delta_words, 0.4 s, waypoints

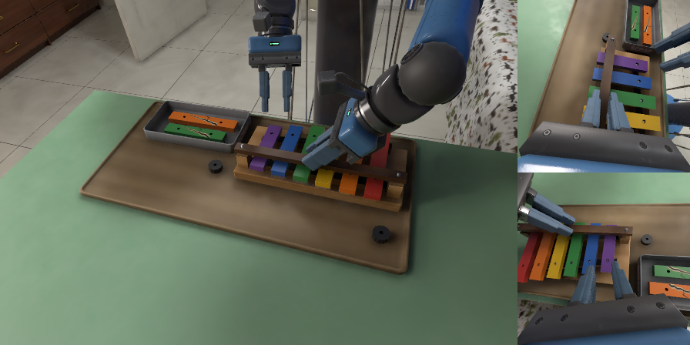R 0 417 559, -4 78 -63, -100 0 7, 30. L 60 433 434, -59 78 20, 33 0 95, 17. Base. Camera 515, -6 73 68, 100 8 0

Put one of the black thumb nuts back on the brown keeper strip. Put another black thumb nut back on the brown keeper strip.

R right 0 L down 6 tipaway 0 open 17 B500500500
